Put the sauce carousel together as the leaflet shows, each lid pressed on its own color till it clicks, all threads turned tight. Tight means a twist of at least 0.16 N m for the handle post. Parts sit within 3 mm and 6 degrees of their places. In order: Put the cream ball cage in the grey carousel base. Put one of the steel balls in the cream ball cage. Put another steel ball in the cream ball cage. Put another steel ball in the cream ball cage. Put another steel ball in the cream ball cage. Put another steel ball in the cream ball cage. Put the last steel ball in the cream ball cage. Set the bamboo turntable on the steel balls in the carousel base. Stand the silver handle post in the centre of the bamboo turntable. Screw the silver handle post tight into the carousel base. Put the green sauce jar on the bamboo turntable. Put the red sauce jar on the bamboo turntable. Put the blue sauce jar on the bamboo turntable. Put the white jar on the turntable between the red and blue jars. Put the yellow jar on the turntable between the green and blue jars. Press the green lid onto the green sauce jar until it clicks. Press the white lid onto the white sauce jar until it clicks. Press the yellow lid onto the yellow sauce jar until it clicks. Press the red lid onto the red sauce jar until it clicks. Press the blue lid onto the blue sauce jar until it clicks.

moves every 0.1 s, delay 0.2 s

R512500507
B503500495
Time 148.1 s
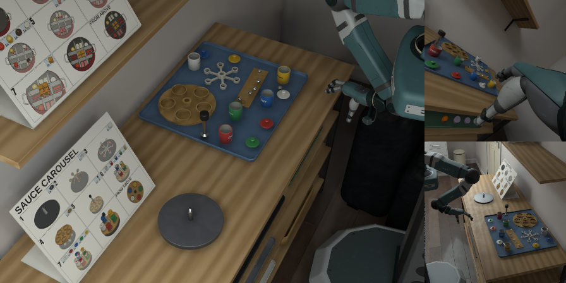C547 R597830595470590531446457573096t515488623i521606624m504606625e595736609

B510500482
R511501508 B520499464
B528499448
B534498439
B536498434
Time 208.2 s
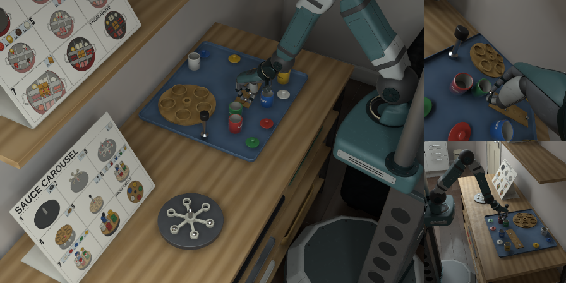C547 R522847616500600501412499548004t515534624i515561625m507545565e579714587

R481499445499486500500
R481500445500486500500
R481500445500486500500
R481501445499487500500
R481501444499487500500
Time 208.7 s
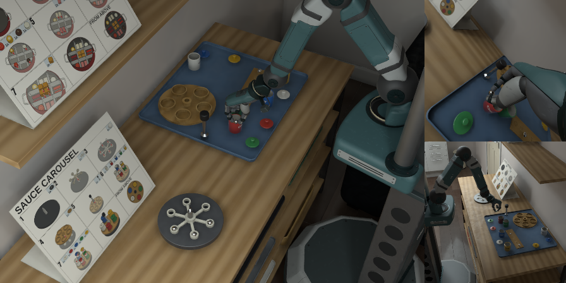C547 R513847588500600501403500524004t515534624i515561625m507545565e575713574

R482502444499487500500
R482503445499487501500
R482505445499488501500
R482505445499488500500
R483506445500488500500
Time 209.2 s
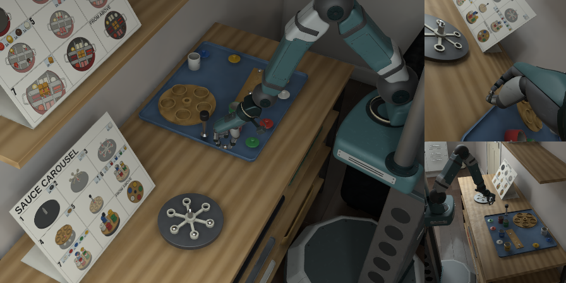C547 R503848560500600501400500501004t515534624i515561625m507545565e570716562

R483507446500489500500
R483509446499490500500
R483512447499490500500
R486515453500491501500
R489519462499493501500
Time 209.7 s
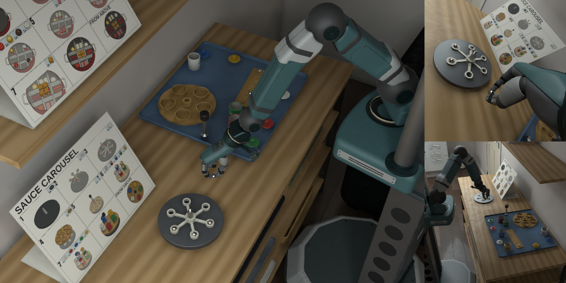C547 R494852532501600500402501480004t515534624i515561625m507545565e564724549

R493519476
R497518490
R500511498
R501504500
hold
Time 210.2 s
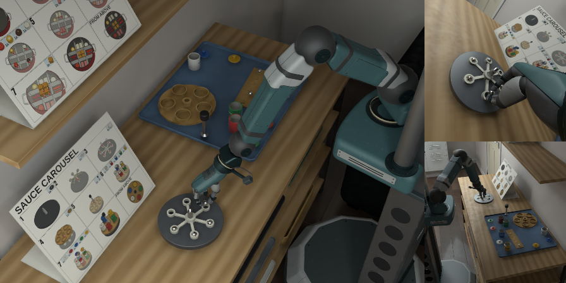C547 R490861519500600500404500472004t515534624i515561625m507545565e559732543

hold
R500500500t500505499i501494499
R500501500t500502500i500498500
Rt500499500i500501500
R500499501t500497500i500503500
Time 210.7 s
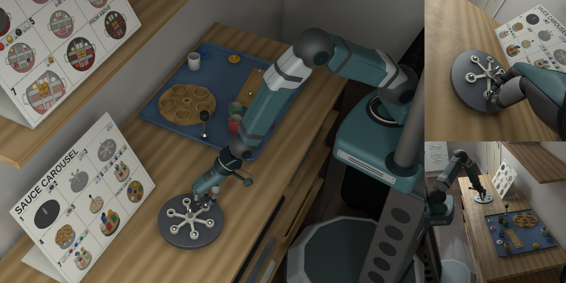C547 R490862519500600500404500472004t515534624i516561626m507545565e558733543

R501493503t500496500i500505500
R503487509500501500500t500487500i500513500m500499503
R507484522500504500500i500510500m500499505
R511485536500506500500m500501504
R514488546500508500500m499500506
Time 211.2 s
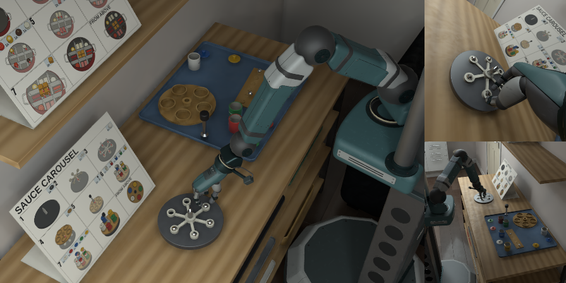C547 R491858521500600500404500474017t515525625i515570626m507544567e561729545

R516491550500510500500
R516492552500511499500
R516493553500511499500
R516494554501511500500m500500501
R516495554501511500500
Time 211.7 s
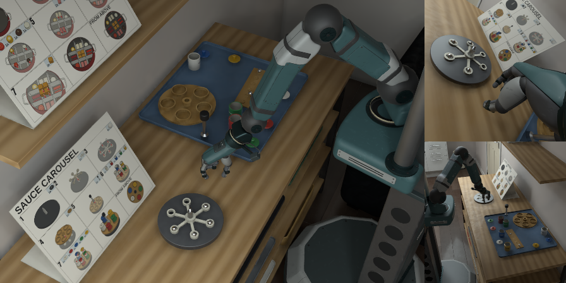C547 R499853546500600500400500491024t515519624i516574626m506544573e566720558

R516496554500512499500
R516497554500513500500
R517497554500513500500
R517497554501512500500
R517497555501513499500
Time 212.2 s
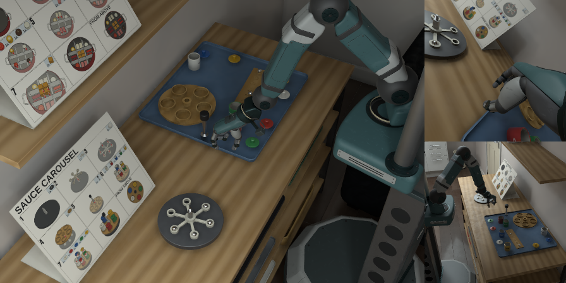C547 R507850573500600499401500513025t515519624i516574626m506543574e571716571

R516497555500513500500
R517498555500513500500
R517498554501513500500
R517499555501513500500
R518499555500513500500
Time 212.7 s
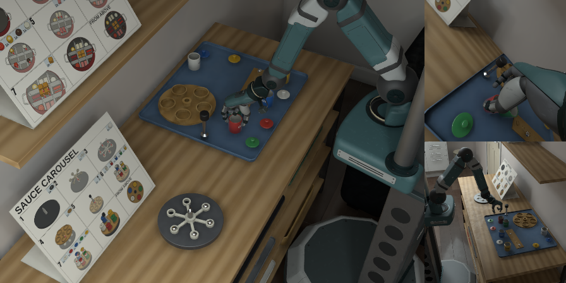C547 R516849601500600500407500536025t515519624i516574626m506543574e576715583

R518499554500513499500
R518499554500512500500
R518500554501512500500
R518500554501512500500
R518501554500511500500
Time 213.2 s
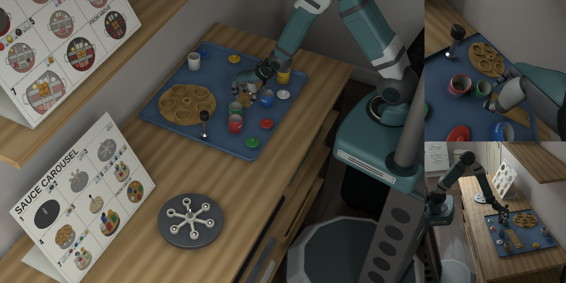C547 R524849628500600500418500557025t515519624i516574626m506544574e581716596

R518501554500511500500
R518501554501511500500
R518502554501510500500
R518503553501510500500
R518504552500509500500
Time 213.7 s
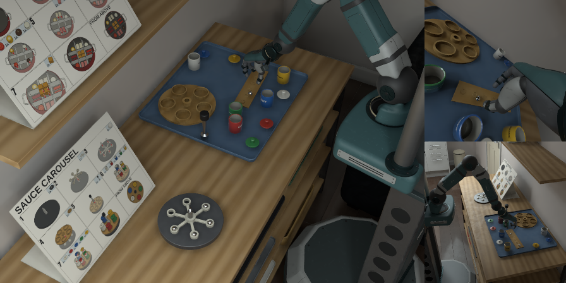C547 R533849656500600500432500573025t515519624i516574626m506544574e586721608

R517505548500508500500
R515507541500507500500
R511511528501504500500
R506514515501502500500
R503509506
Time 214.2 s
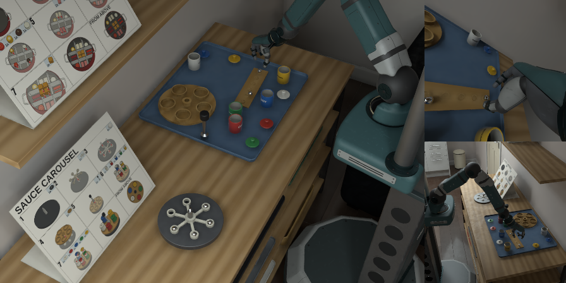C547 R541852681500600499444501583025t515519624i516574626m506544574e589728618

hold
R501500500
hold
R500502500t500505500i500494500
R498509499
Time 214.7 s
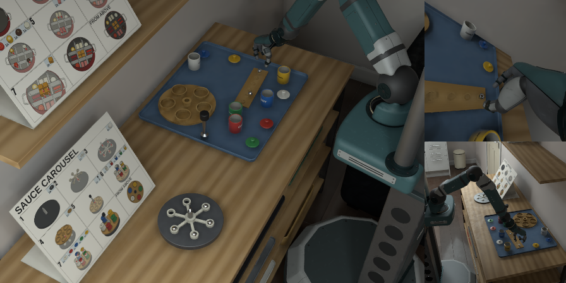C547 R542855683500600500444500583025t515519624i516574626m506544574e588730620

R496517498t500505500i500494500
R497521499500499500500t500504500i500494500
R498520499t500504500i500494500
R499514499t500504500i500494500
R500509500t500504500i500493500
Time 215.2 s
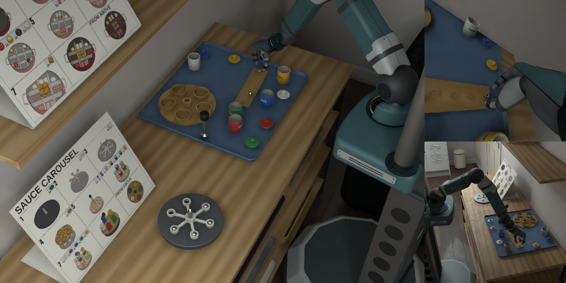C547 R541863683500600500444500583014t515525624i516566626m506544574e586736623

Rt500504500i500493500
Rt500504500i501493500
Rt499504500i500498499
Rt500503499i501494498
Rt500506498i501491497m500500497
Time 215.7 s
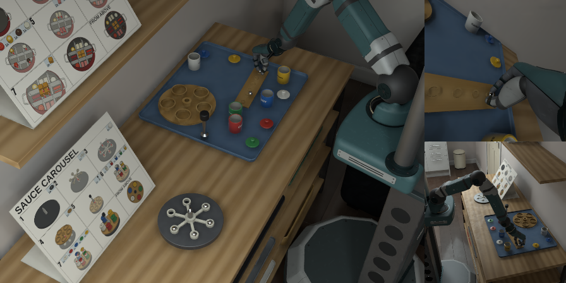C547 R541866683500600500444500583006t515530625i516558627m506544574e585738624

Rt501506498
Rt501507498m500500497
Rm500500497
Rm500500497
hold
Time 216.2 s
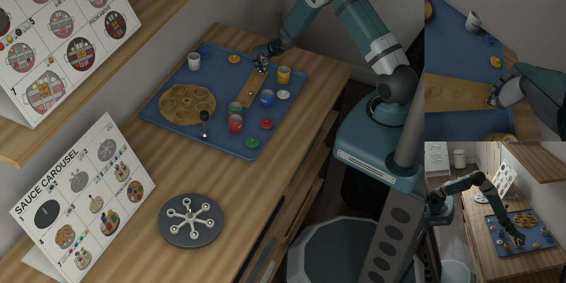C547 R541866683500600500444500583005t515530624i516557626m506544571e585738624

Rm500500497
hold
Rm500500497
R500497499
R499489498
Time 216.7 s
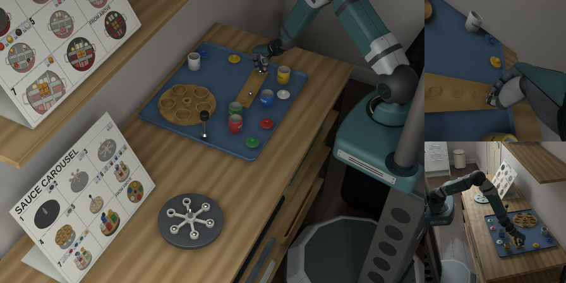C547 R541866683500600500444500583005t515530624i516557626m506544567e585738624

R496480491500498500500
R491475477500496500500
R486476464500494500500
R483480455500492500500
R482485450500491500500
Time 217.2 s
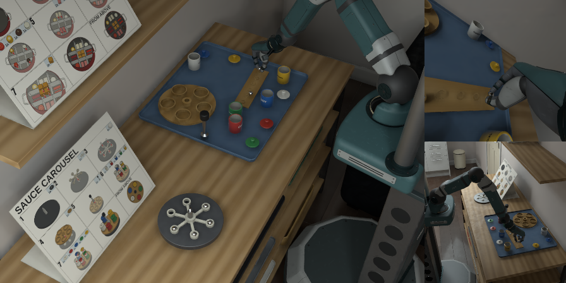C547 R538857676500600500440500580005t515530624i516557626m506544566e585729616

R482489447499490500500
R481492446499489500500
R481494446499489500500
R482495446500489500500
R482496445500488500500
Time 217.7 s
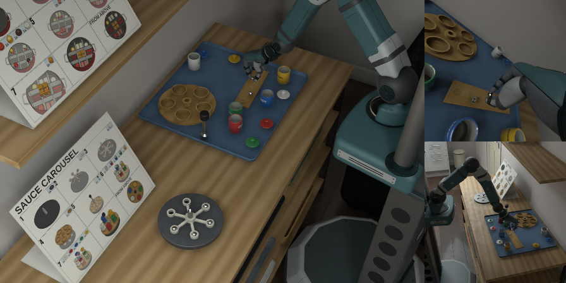C547 R529851649500600501427500568005t515530624i516557626m506544565e582720603

R482497445499488500500
R481498445499488500500
R480499445499487500500
R480499444500487500500
R479500445500487500500
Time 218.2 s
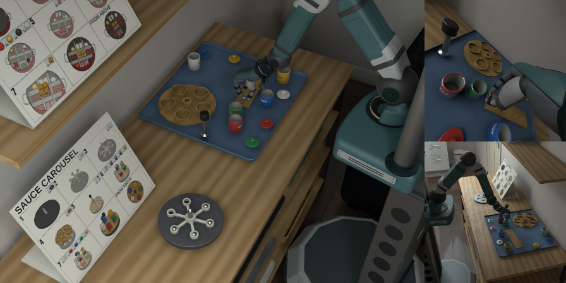C547 R520849621500600500414500551005t515530624i516557626m506544565e578716590

R478500445499487500500
R477501446499487500500
R476501446500487500500
R474502447500487500500
R474502447500487500500
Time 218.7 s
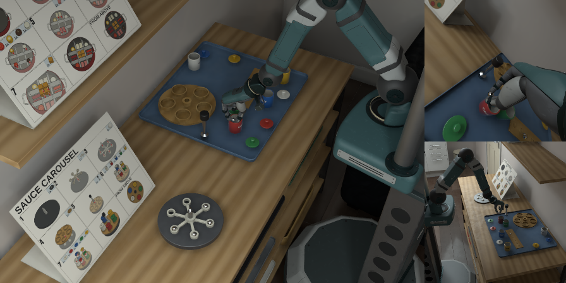C547 R510849593500600500404500528005t515530624i516557626m506544565e572716577

R473503448499488500500
R473503448499489501500
R473504448499489501500
R473504448500489500500
R474505449500489500500
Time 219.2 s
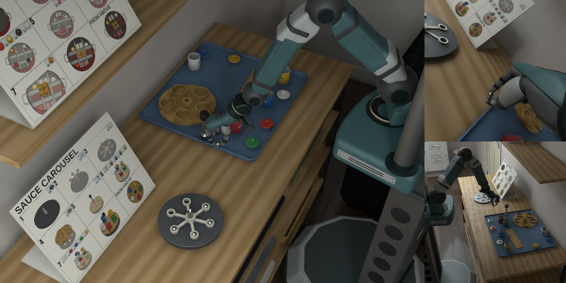C547 R496850567500600500400500506005t515530624i516557626m506544565e565721565

R474506449500490500500
R475506449499491501500
R476507449499491501500
R478509451500492501500
R481511456500493500500
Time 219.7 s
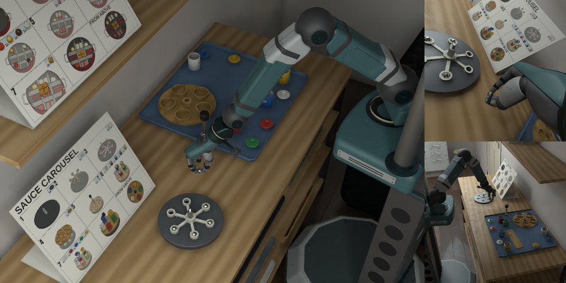C547 R482854540500600500401500487005t515530624i516557626m506544565e559730553

R486513467500495500500
R493515482
R499513494
R501507499499500501500
Rt502507498m500501499
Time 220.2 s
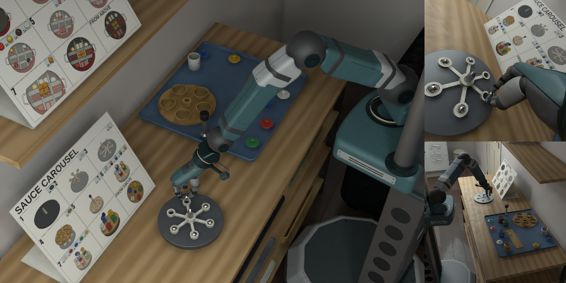C547 R474861524501600500403501477005t515530624i516557626m506544565e554739546

hold
R500500500
Rt500504499i500496499
R500501501t499500500i500499500m500499500
Rt500498500i500502500
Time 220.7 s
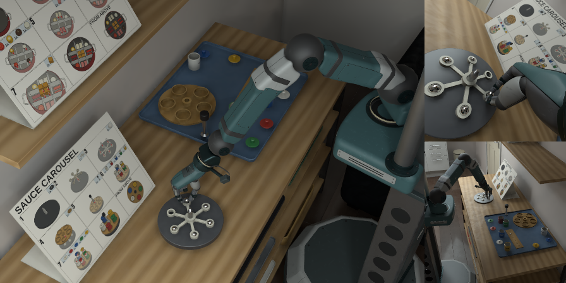C547 R474862523500600500403500478006t516530624i516557626m506545565e554739546

Rt500496500i500504500
R501496502500500500500t500491500i499513499m500500502
R503490504t499487500i499517499m500499505
R507485513500502500500t499493500m500500504
R513483527500505500500t500498500i500506500m500501504
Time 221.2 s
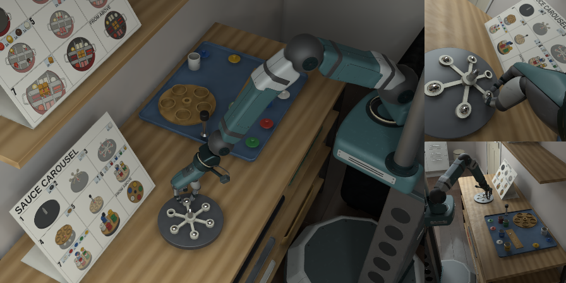C547 R475861524500600500403500478017t516523624i515565626m506544566e554738546

R519485539500507500500m500500505
R523488545500508500500t500501500
R526490547500508499500
R527492548500509499500m500500501
R528493549500509500500
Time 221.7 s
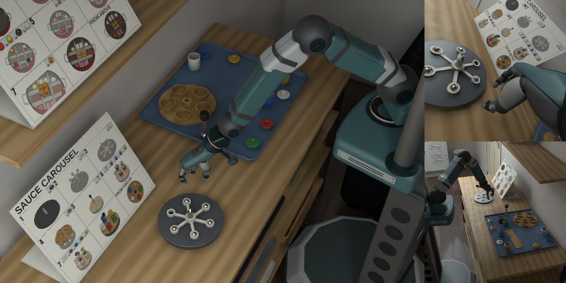C547 R484853541499600500401499488025t515519624i515575625m506544573e561726555

R528495549501509500500
R528496550501510499500
R528496550500511499500
R527496551500512500500
R525497551500512500500
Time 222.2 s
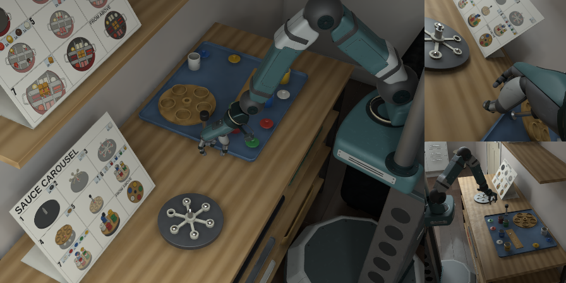C547 R498850566500600500400500506025t515519624i515575625m506544574e568718567

R524498552500512499500
R522498553500513499500
R521498554501513500500
R520499555501513500500
R518500556501513500500
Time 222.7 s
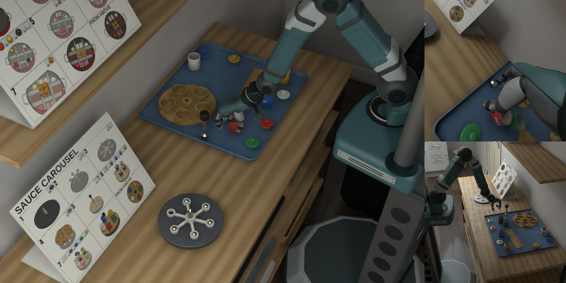C547 R511849593500600499404500529025t515519624i515575625m506544574e574715579

R517500556500513500500
R517500556500513500500
R518501556500513500500
R518502555501512500500
R519504555501512499500
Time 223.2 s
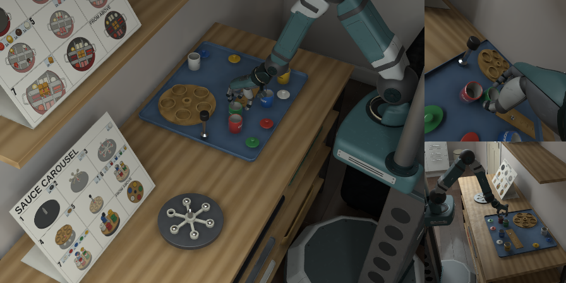C547 R520849621500600500414500551025t515519624i515575625m506544574e579716592

R519505553500511500500
R519506548500510500500
R516510537500508500500
R510513523501505500500
R506513512
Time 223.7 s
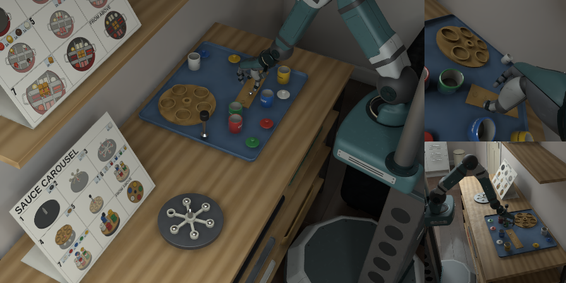C547 R529851647500600500427500568025t515519624i515575625m506544574e582721604

hold
hold
hold
R500500500
R499504499t500505500i500495500
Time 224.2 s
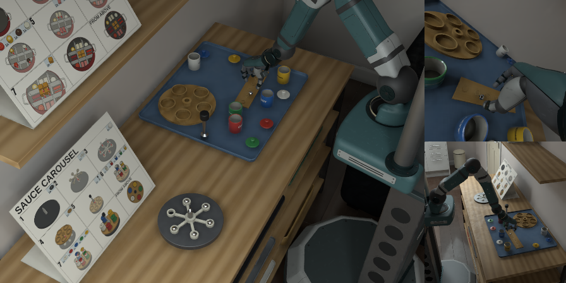C547 R531855651500600500429500570025t515519624i515575625m506544574e581723607

R499513497
R498519497t500505500i500495500
R498521498500500500500t500504500i500495500
R500518499t500504500i500495500
R501512499t500504500i500495500
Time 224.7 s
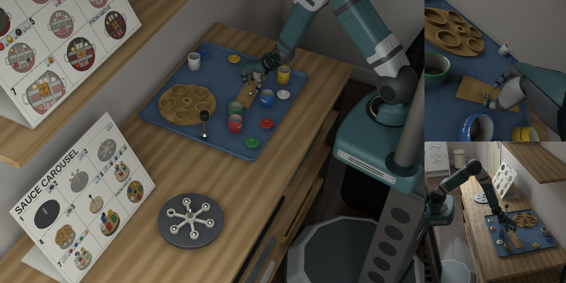C547 R530861651500600500428500570018t515524624i515570625m506544574e578728610

R500507500t500504500i500495500
Rt500504500i500495500
Rt499504500i500495500
Rt499504500i500494500
Rt500504500i501494500
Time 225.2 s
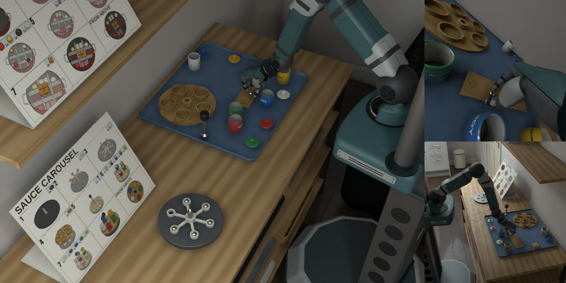C547 R530866650500600500428500570008t516530624i515562626m506544574e576731611

Rt500501500i500498500
Rt501504499i501494498m500500499
Rt501507498i501492497m500500497
Ri501493497
Rt500509498i501492498m500500497
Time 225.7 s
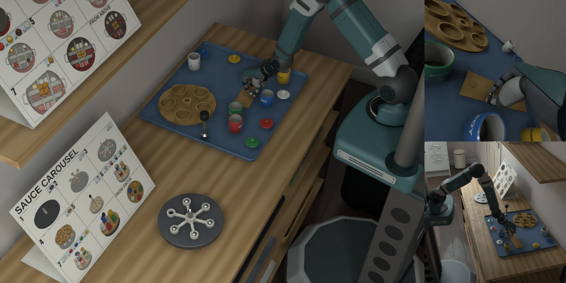C547 R531866650500600500428500570005t515532625i516559626m506544573e576731611

Rm500500497
R500496500m500500497
R500488499
R497477494500498500500t501508498m500500497
R493468485500496500500
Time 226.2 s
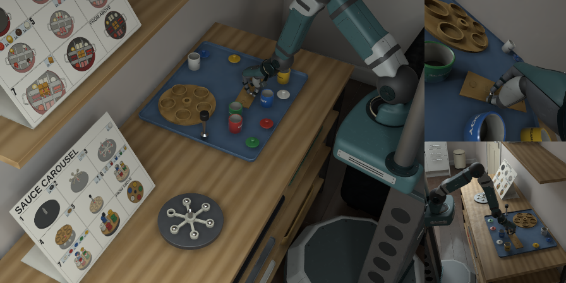C547 R531865650500600500428500570004t515532625i516559626m506544569e577729610

R487464475500494500500
R482467464500491500500m500500498
R478473457500489500500
R476479453499489500500
R475484450499488500500
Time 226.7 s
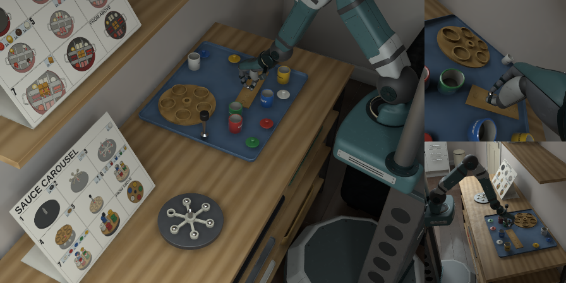C547 R525848638500600501421499561004t515532625i516558626m506544566e581717597

R474488449499487500500
R474491448499487500500
R474492448499487500500
R474494448499487500500
R474496447500487500500
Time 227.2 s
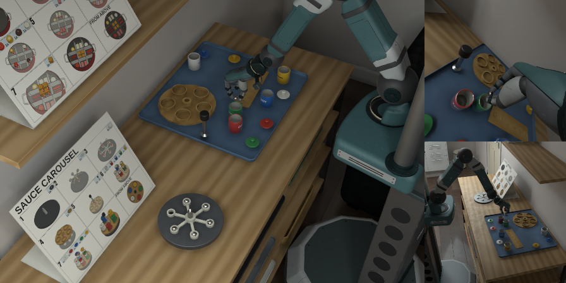C547 R512841612500600501409500542004t515532625i516558626m506544565e579712583

R474497447500488500500
R474498447499488500500
R474500447499488501500
R474501447500488501500
R475502447500489500500
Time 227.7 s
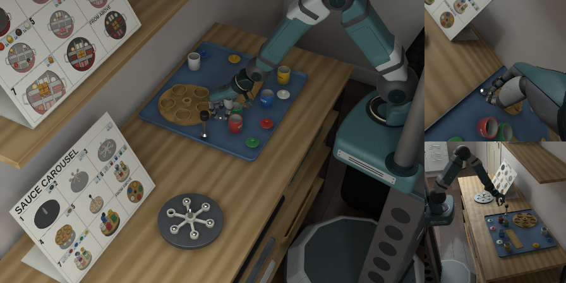C547 R499839586500600500402500520004t515532625i516558626m506544565e574713572

R475503447499489500500
R475504447499489500500
R475506447500490501500
R475507448500490501500
R476508448500491500500
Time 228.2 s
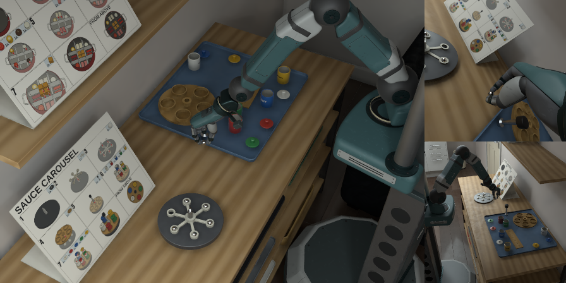C547 R485841558500600501400500499004t515532625i516558626m506544565e567719561

R476510448499491500500
R476511449499492501500
R476514450500492501500t502508498
R477518451500492500500
R480522456500494501500
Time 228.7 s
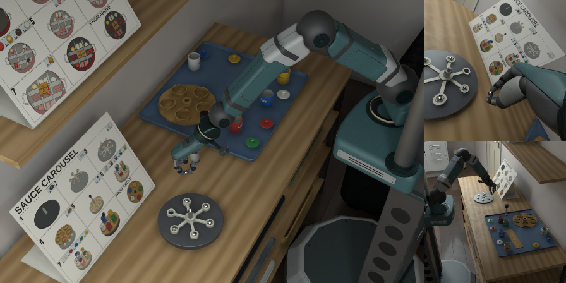C547 R472846532500600500402500483004t515532625i516558626m506544565e558731550

R484526465499495501500
R489527477
R495523489
R499516497
hold
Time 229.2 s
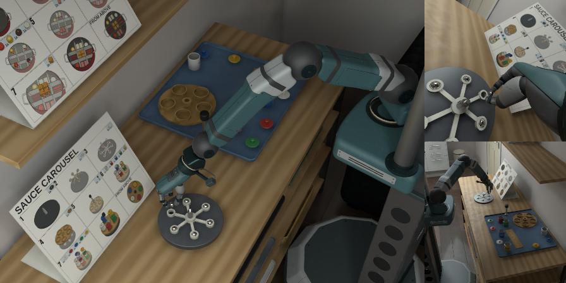C547 R463859513501600500404501473004t516532625i516558626m506544565e551746542

hold
hold
hold
R500501501t501504499i501496499
Rt500501500i500499500
Rt500498500i500502500
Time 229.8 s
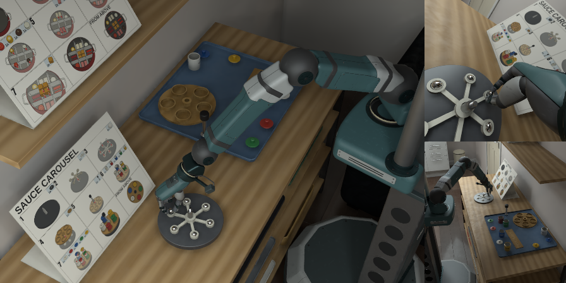C547 R463862513500600500404500474005t516532625i516559626m506544565e551747541

Rt500496500i499504500
Rt500491499i499511499m500500502
R500499500t500484499i500519499m500498504
R500493502t500489499i500514499m500498504
R500486505t500494500m500500506
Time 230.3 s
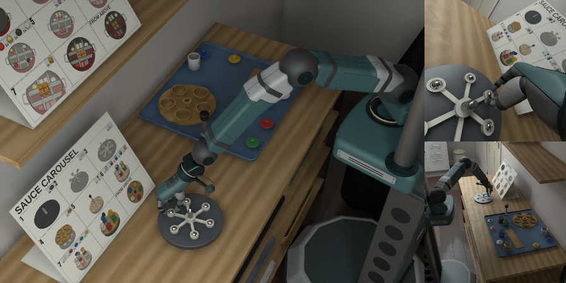C547 R463862513500600500404500474019t516522624i515570626m506544567e551747541

R501482515500502500500m500501505
R502483524500504500500m500501504
R502487524500504500500
R502492519500503500500
R501496511
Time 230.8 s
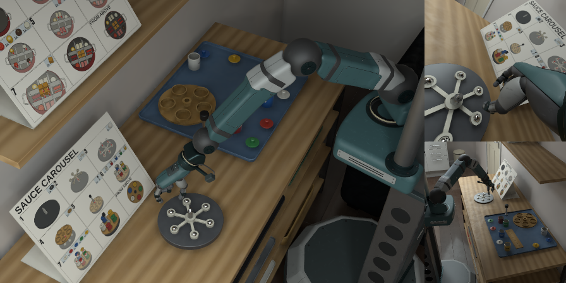C547 R464854522500600500402500478029t515516624i515577625m506543574e553740546

hold
hold
hold
R500493504
R501486511500502500500
R502484525500504500500
